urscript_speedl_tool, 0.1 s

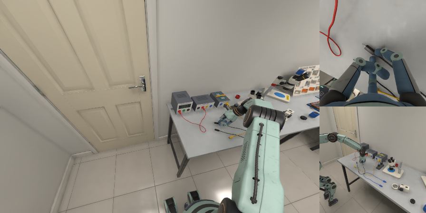R 496 715 540, -42 90 10, 87 43 -23, 21, tips 0 27 99, 12 7 146, -12 7 147. Base. Camera 1498, 0 70 71, 100 0 0

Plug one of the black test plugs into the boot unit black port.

speedl(in_tool([0.002, 0.011, 0.023, 0.00, 0.00, 0.00]), a=5)
rq_move(217)
set_thumb([0.000, 0.000, 0.000])
set_index([0.000, 0.000, 0.000])
set_middle([0.000, 0.000, 0.000])
set_base([0.000, 0.000, 0.00])
